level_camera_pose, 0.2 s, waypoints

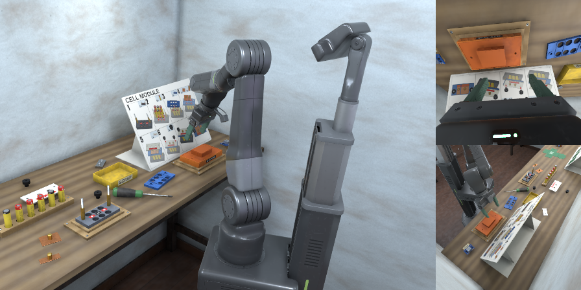R -38 633 1487, -31 93 20, -56 -1 -83, 90. Base. Camera 1587, 3 41 91, 100 -8 0
R491658622469593520444499417090 B500500500

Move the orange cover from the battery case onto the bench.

R499664628468592522444500417090
